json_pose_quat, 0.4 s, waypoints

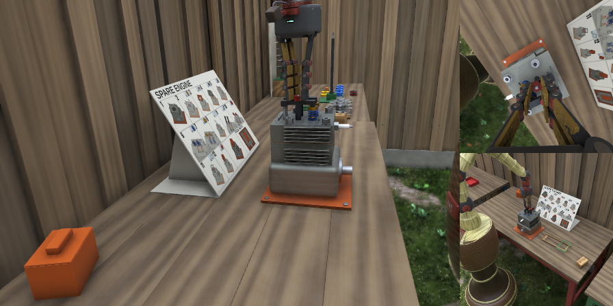R 487 -170 244, -1 0 -100, 90 -44 -1, 18. Base. Camera 390 629 381, 31 -89 -33, -95 -30 -7
{"arm": {"position": [0.487, -0.170, 0.244], "rotation": [0.002, -0.850, -0.527, 0.003], "gripper": 0.018}, "base": [0.000, 0.000, 0.000]}

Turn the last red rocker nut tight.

{"arm": {"position": [0.488, -0.169, 0.245], "rotation": [0.003, -0.850, -0.527, 0.003], "gripper": 0.033}}
